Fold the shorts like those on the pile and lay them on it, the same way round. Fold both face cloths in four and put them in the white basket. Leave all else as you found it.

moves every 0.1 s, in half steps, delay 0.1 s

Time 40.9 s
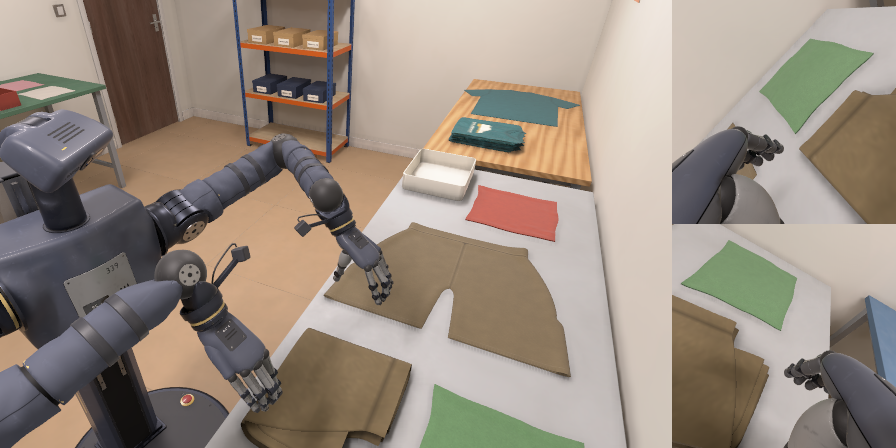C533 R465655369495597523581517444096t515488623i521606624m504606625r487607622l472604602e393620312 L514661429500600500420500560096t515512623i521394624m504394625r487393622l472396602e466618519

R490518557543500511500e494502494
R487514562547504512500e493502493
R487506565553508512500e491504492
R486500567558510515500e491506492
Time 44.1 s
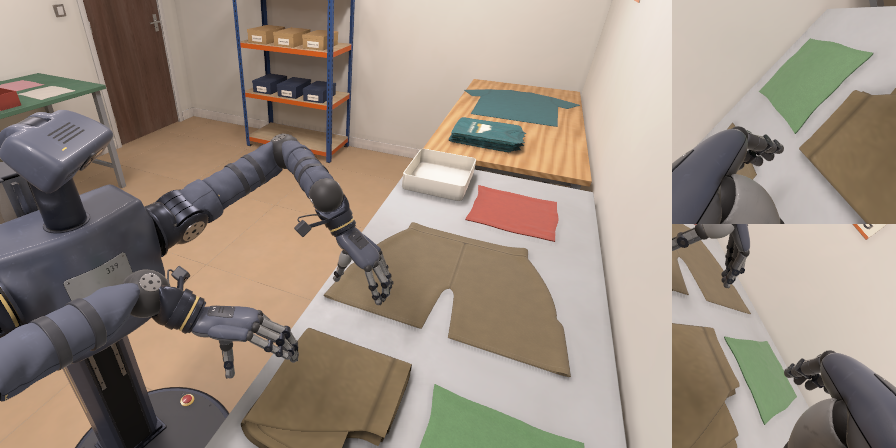C533 R467652369531594484595470506096t515488623i521606624m504606625r487607622l472604602e382606309 L514661429500600500420500560096t515512623i521394624m504394625r487393622l472396602e466618519

R447526485527550524500e497484506
R449522487522548521500e497484506
R453520488517542517500e497486506
R457516489513538515500e497488503
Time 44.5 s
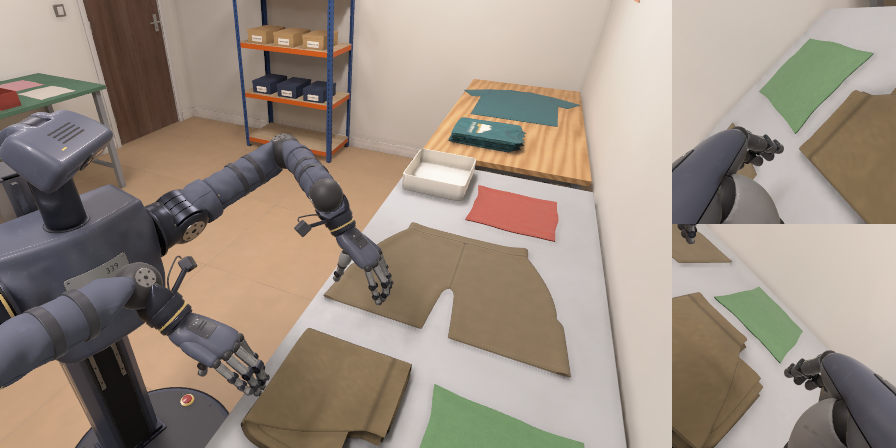C533 R455658366512599494594487468096t515488623i521606624m504606625r487607622l472604602e381603310 L514661429500600500420500560096t515512623i521394624m504394625r487393622l472396602e466618519

R460512489510534513500e499490504
R464510491509530511500e499492504
R470508491504526510500
R476506490503520508500
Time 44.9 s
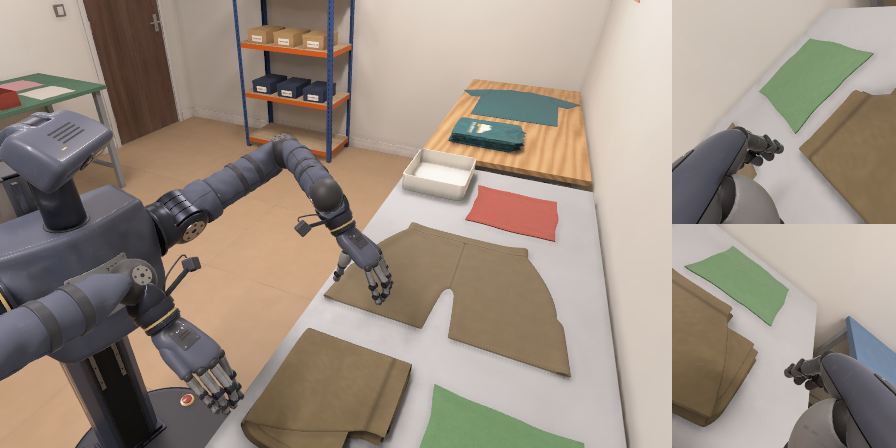C533 R446660364503600499585497447096t515488623i521606624m504606625r487607622l472604602e380601310 L514661429500600500420500560096t515512623i521394624m504394625r487393622l472396602e466618519

R482504493503514506500
R487502496500510503500
hold
hold
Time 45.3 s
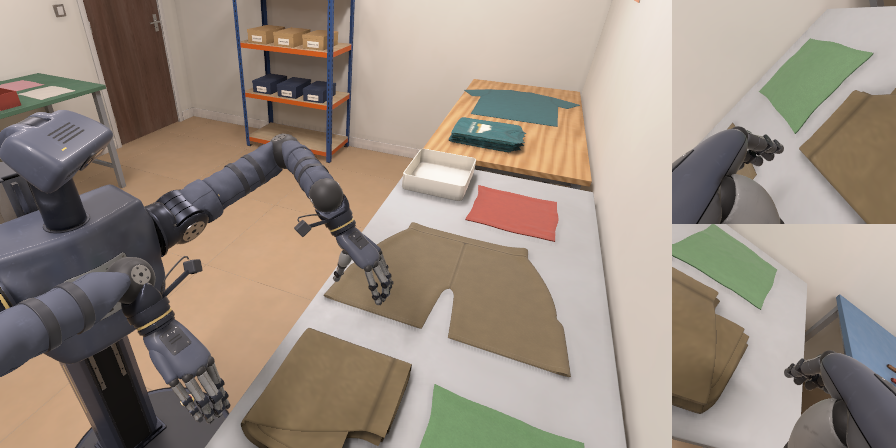C533 R443661363500600500580500440096t515488623i521606624m504606625r487607622l472604602e380600311 L514661429500600500420500560096t515512623i521394624m504394625r487393622l472396602e466618519

R500500500501500501500
hold
hold
hold
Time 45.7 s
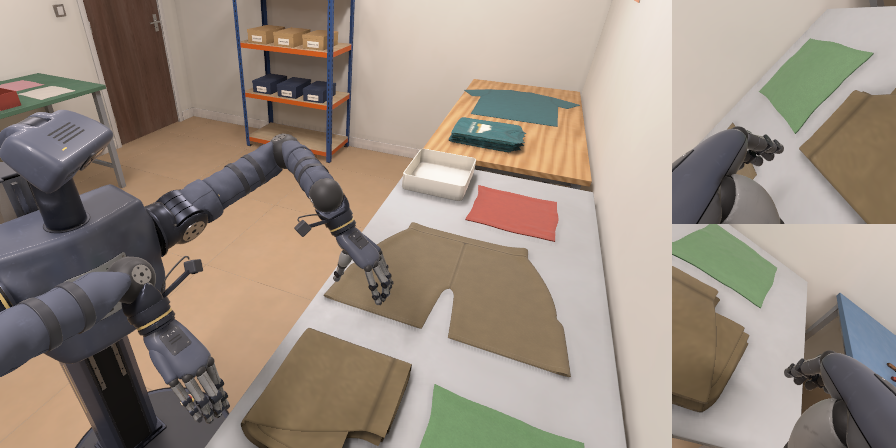C533 R443661363500600500580500440096t515488623i521606624m504606625r487607622l472604602e380601311 L514661429500600500420500560096t515512623i521394624m504394625r487393622l472396602e466618519

B500500504
B500500511
B500500519
B500500525
R500500503 L500500503 B500500531
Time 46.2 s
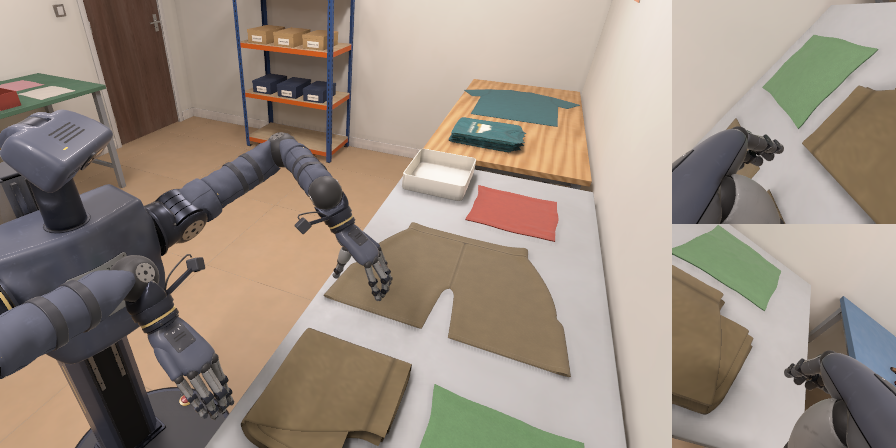C533 R446661367500600500582500443096t515488623i521606624m504606625r487607622l472604602e386601312 L514661435500600500418500557096t515512623i521394624m504394625r487393622l472396602e461618524

B500500537
B500500543
L499500501 B500500549
B500500554
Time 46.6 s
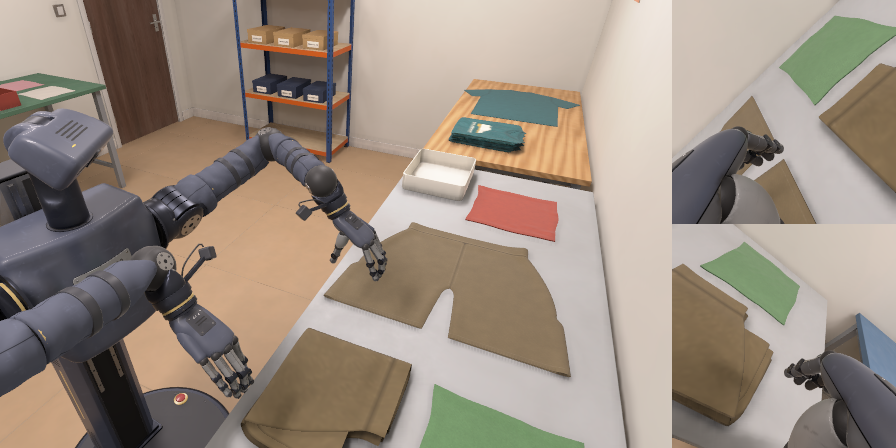C533 R453661377500600500588500453096t515488623i521606624m504606625r487607622l472604602e401601316 L512661453500600500412500547096t515512623i521394624m504394625r487393622l472396602e448618536

B500500559
B500500564
R501498501 L499498501 B500500568
B500500572
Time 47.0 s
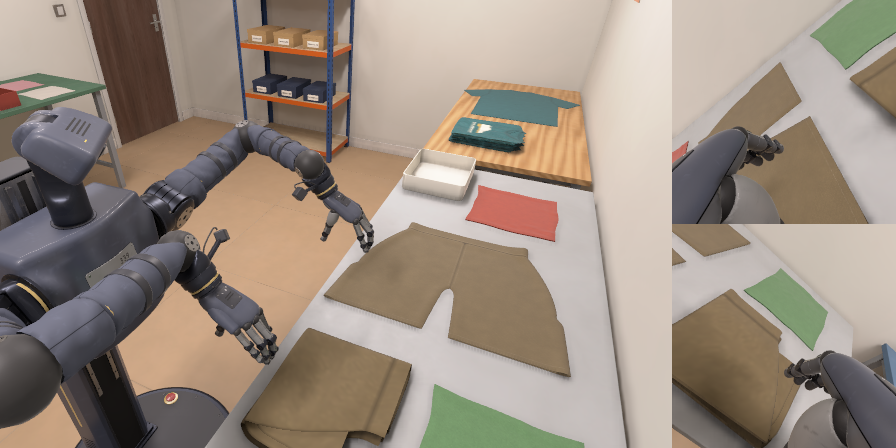C533 R461661395500600500595500470096t515488623i521606624m504606625r487607622l472604602e421601326 L505661481500600500405500530096t515512623i521394624m504394625r487393622l472396602e426618551

R499500501 L499500501 B500500576
B500500579
B500500581
B500500582
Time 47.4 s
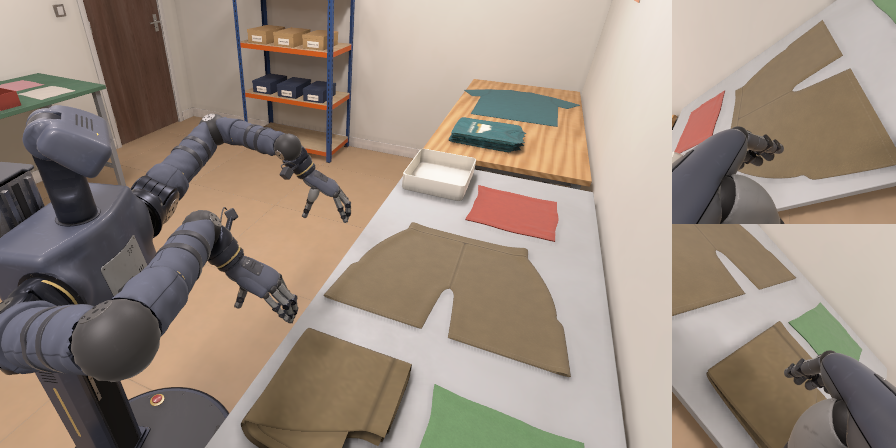C533 R466661419500600500600500493096t515488623i521606624m504606625r487607622l472604602e444601343 L489661513500600500400500507096t515512623i521394624m504394625r487393622l472396602e395618563

B500500584
B500500585
B500500585
B500500585
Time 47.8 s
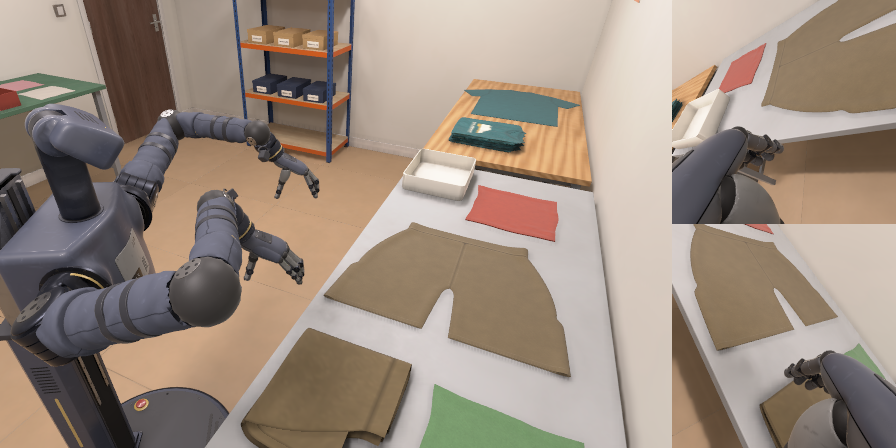C533 R465661446500600500598500518096t515488623i521606624m504606625r487607622l472604602e463601367 L464661543500600500402500482096t515512623i521394624m504394625r487393622l472396602e360618568

B500500585
B500500583
B500500581
B500500579
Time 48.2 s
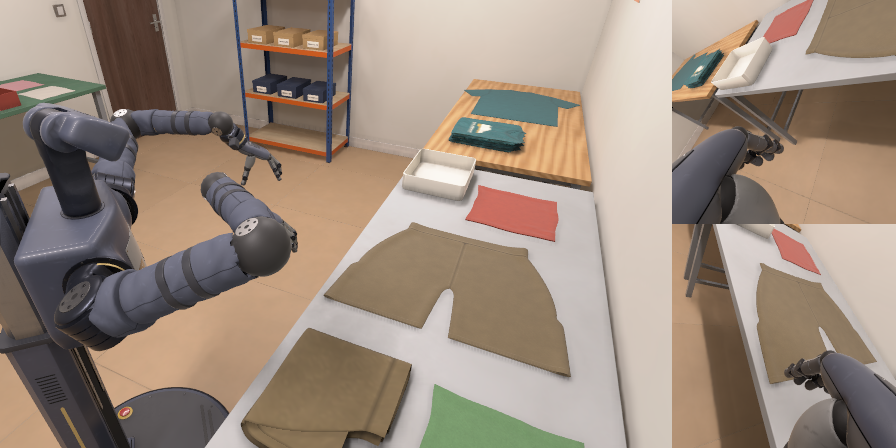C533 R457661472500600500591500543096t515488623i521606624m504606625r487607622l472604602e475601395 L432661565500600500409500458096t515512623i521394624m504394625r487393622l472396602e326618563

B500500576
B500500572
B500500568
B500500564
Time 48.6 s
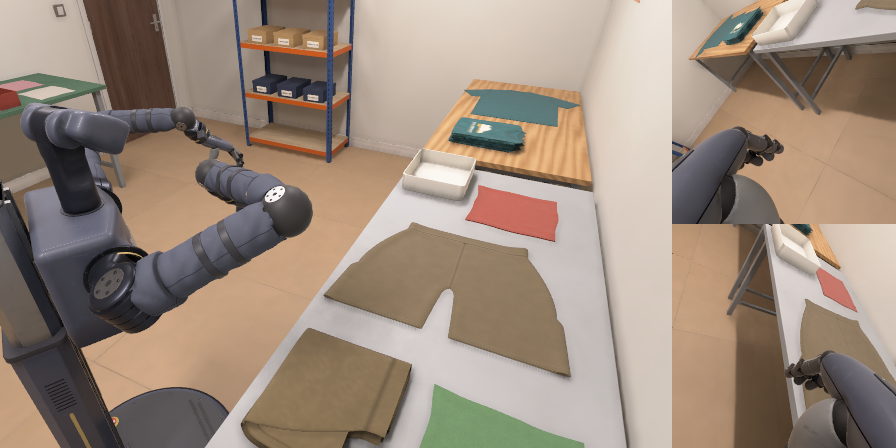C533 R445661492500600500579500562096t515488623i521606624m504606625r487607622l472604602e480601421 L400661578500600500421500438096t515512623i521394624m504394625r487393622l472396602e297618553

B500500559
B500500554
B500500549
L503498500 B500500543
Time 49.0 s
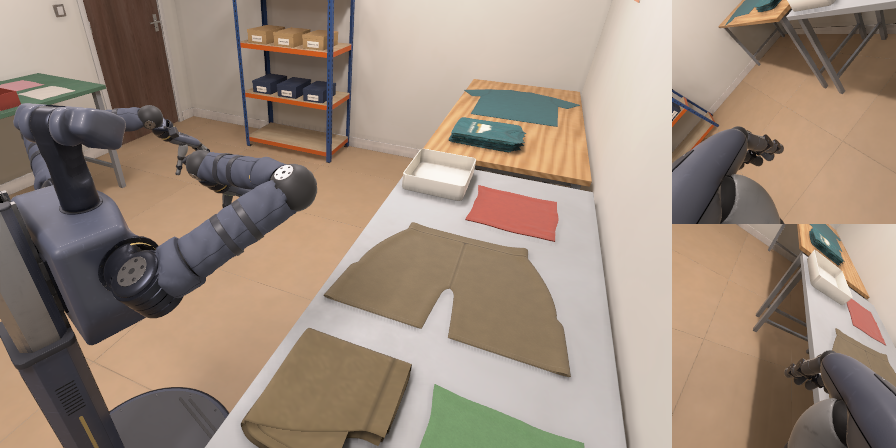C533 R432661506500600500567500575096t515488623i521606624m504606625r487607622l472604602e479601441 L373661582500600500433500426096t515512623i521394624m504394625r487393622l472396602e277618540

R501500499 B500500537
B500500530
L501500499 B500500524
B500500517
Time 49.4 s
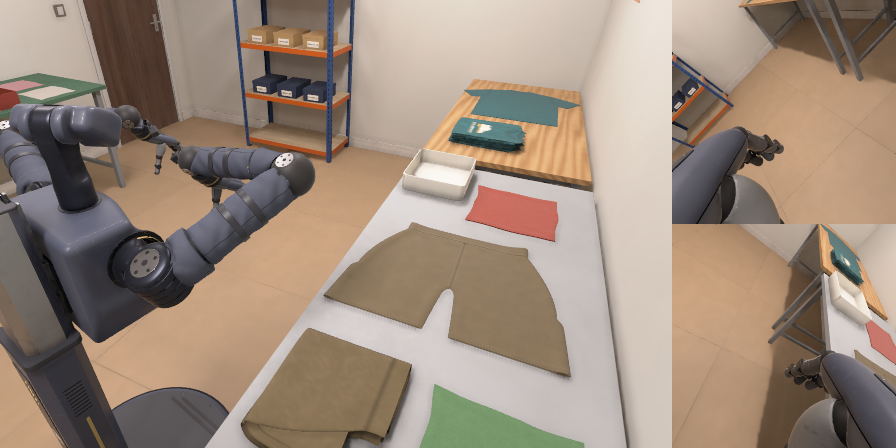C533 R424661513500600500558500581096t515488623i521606624m504606625r487607622l472604602e478601452 L357661583500600500441500419096t515512623i521394624m504394625r487393622l472396602e267618532

R501500499 L503500500 B500500511
hold
B505500501
B513500500
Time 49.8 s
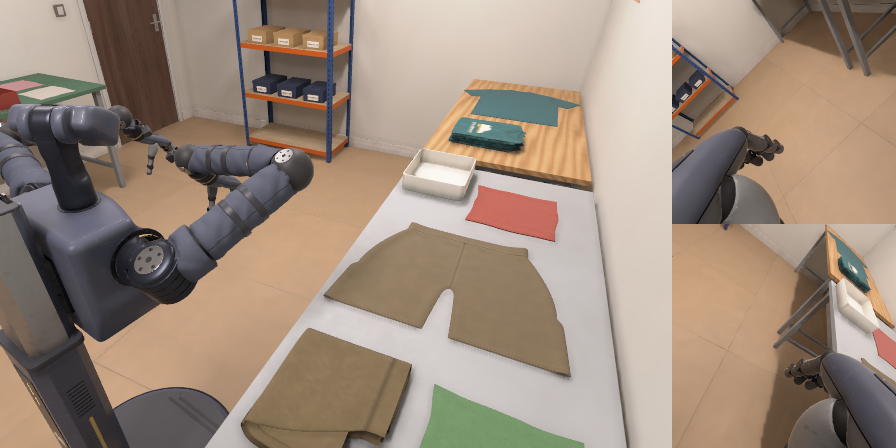C533 R422661515500600500556500583096t515488623i521606624m504606625r487607622l472604602e478601455 L353661583500600500444500417096t515512623i521394624m504394625r487393622l472396602e266618531

R503500503 B523500499
R504502504500500500500 L503504506500500500500 B533500499
R504502504 B541500500
B548500500
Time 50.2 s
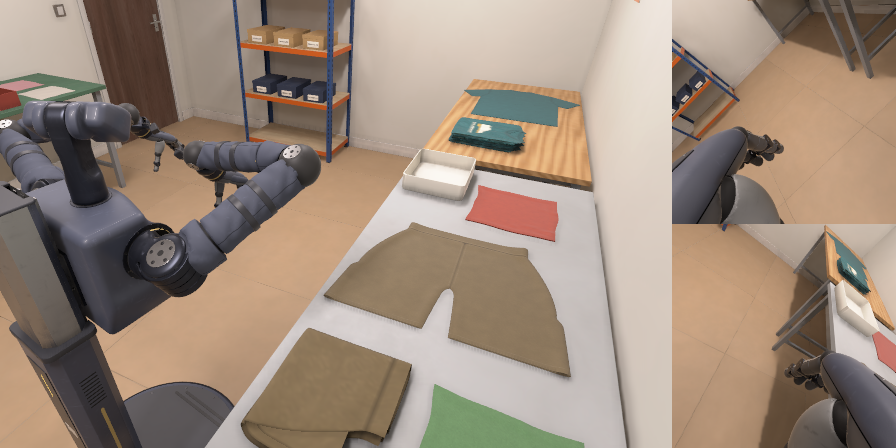C533 R428661524500600500556500583096t515488623i521606624m504606625r487607622l472604602e485601466 L359661592500600500444500417096t515512623i521394624m504394625r487393622l472396602e273618542

B555500500
B561500500
B565500500
B568500499
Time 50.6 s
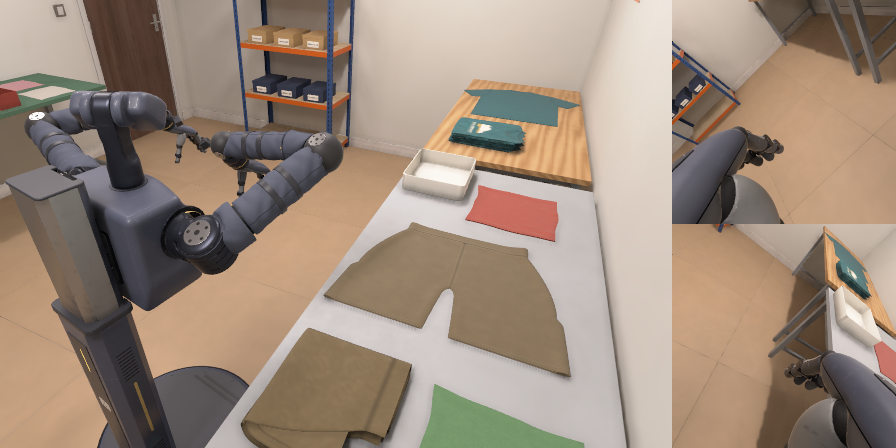C533 R442661544500600500556500583096t515488623i521606624m504606625r487607622l472604602e500601487 L373661612500600500444500417096t515512623i521394624m504394625r487393622l472396602e287618563

B569500499
B569500500
B568500500
B565500500
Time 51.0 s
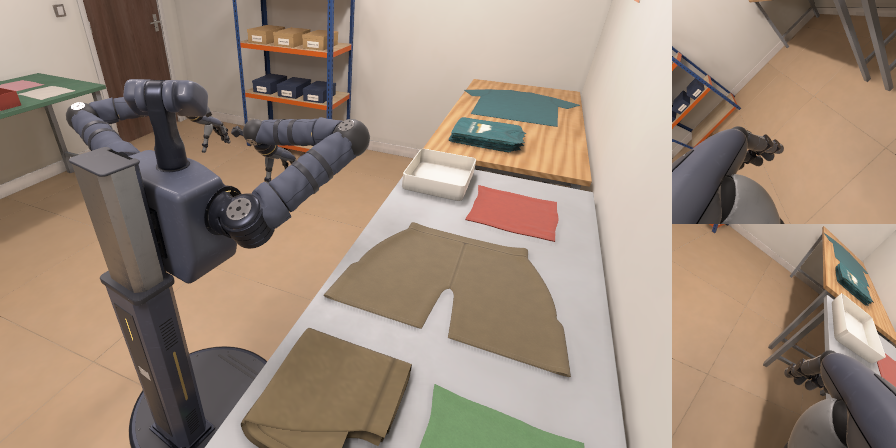C533 R459661569500600500556500583096t515488623i521606624m504606625r487607622l472604602e517601512 L390661637500600500444500417096t515512623i521394624m504394625r487393622l472396602e304618588

B561500500
L500498497 B556500500
B549500500
B542500500
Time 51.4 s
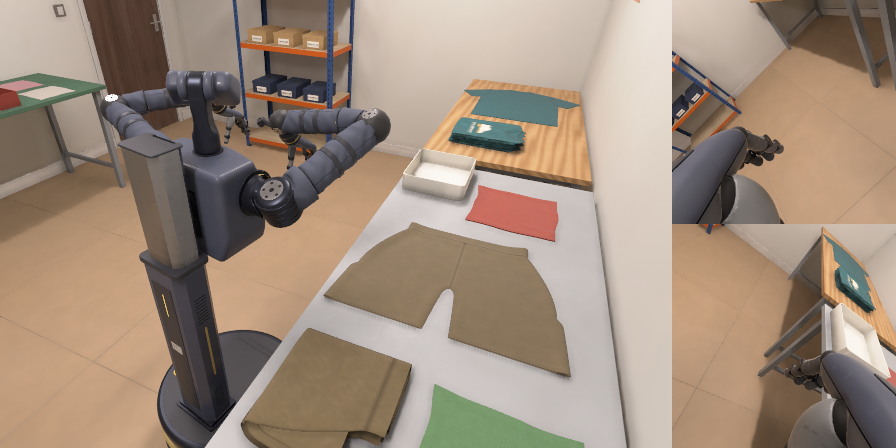C533 R474661591500600500556500583096t515488623i521606624m504606625r487607622l472604602e530601532 L405661659500600500444500417096t515512623i521394624m504394625r487393622l472396602e318618608

B534500500
B524500500
B514500500
hold
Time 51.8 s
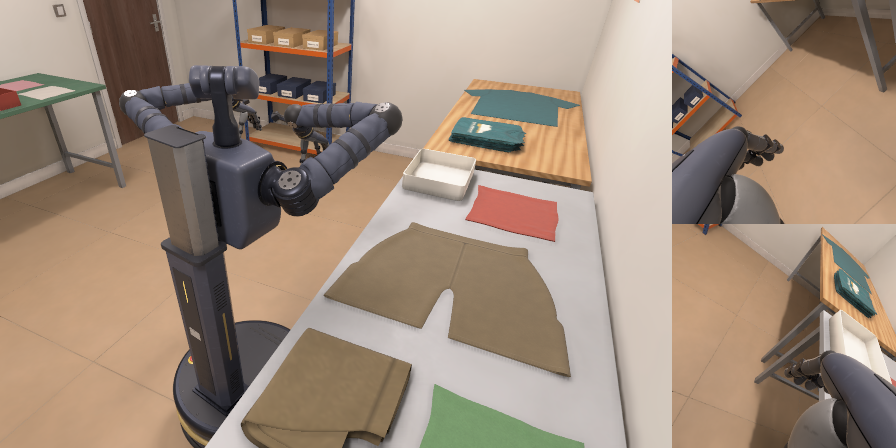C533 R481661602500600500556500583096t515488623i521606624m504606625r487607622l472604602e537601541 L413661670500600500444500417096t515512623i521394624m504394625r487393622l472396602e325618617

B501500496
B500500489
B500500481
B500500473
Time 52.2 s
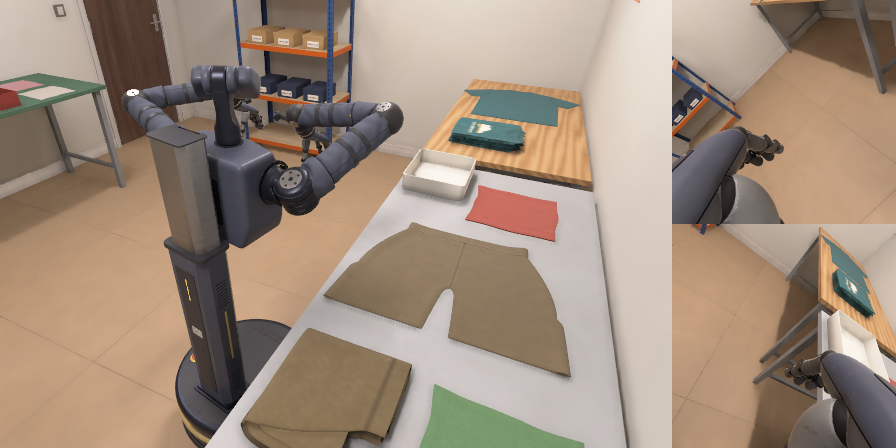C533 R483661601500600500558500582096t515488623i521606624m504606625r487607622l472604602e538601538 L415661670500600500442500419096t515512623i521394624m504394625r487393622l472396602e328618620

L503500500 B500500466
B500500460
B500500454
R501500499 L501500499 B500500448
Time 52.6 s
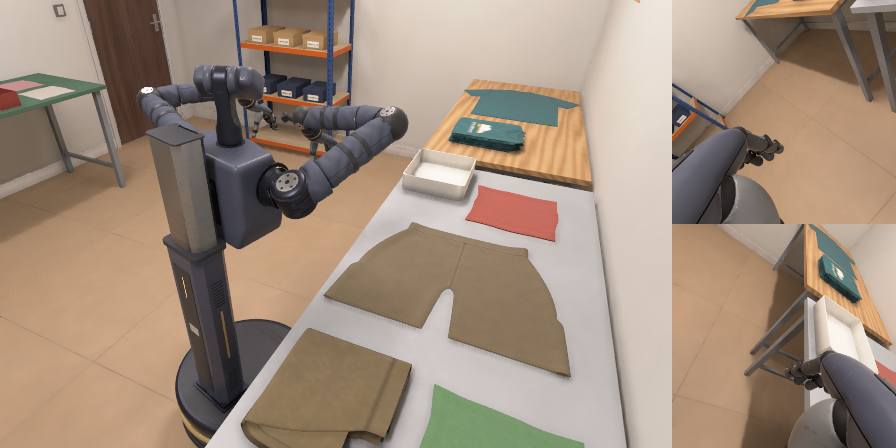C533 R492661594500600500566500575096t515488623i521606624m504606625r487607622l472604602e539601524 L432661670500600500434500425096t515512623i521394624m504394625r487393622l472396602e341618630

B500500442
B500500437
L501498499 B500500432
R501500499 B500500428
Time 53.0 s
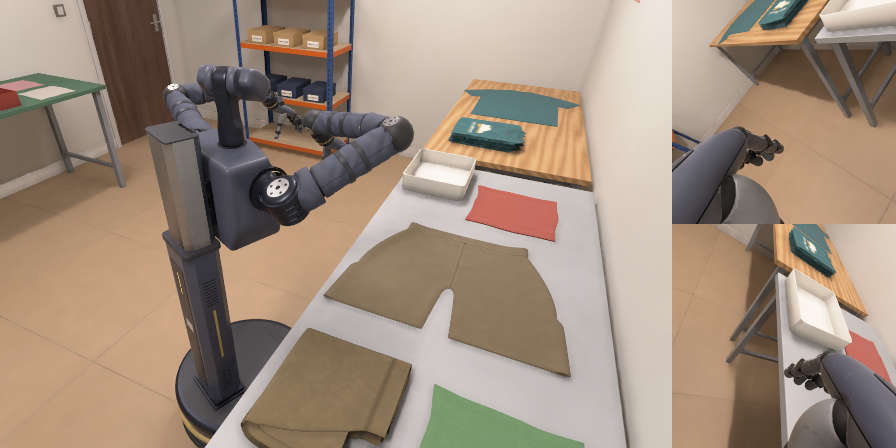C533 R504661579500600500579500562096t515488623i521606624m504606625r487607622l472604602e539601501 L460661665500600500421500438096t515512623i521394624m504394625r487393622l472396602e364617643

B500500424
L501500499 B500500421
R500500497500502500500 B500500419
B500500418
